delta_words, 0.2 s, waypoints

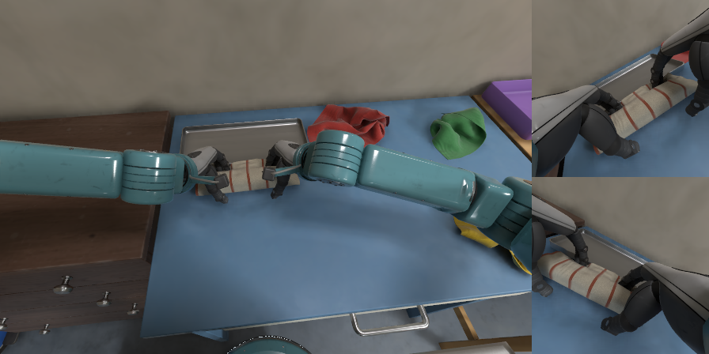R 17 455 320, -31 95 -4, -8 2 100, 67, tips 15 9 125, 21 90 126, 5 92 125. L -93 456 309, 31 95 3, 8 0 -100, 64, tips 15 -9 124, 21 -87 126, 4 -88 125. Base. Head -6 54. Camera 1261, 0 81 58, 100 0 0

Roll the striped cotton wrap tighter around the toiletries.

R down 2 near 1 tipnear 1 close 13t500507499i500493500m500494500 L down 1 tipaway 0 close 5t500499500i500503500m500503500 B500500500
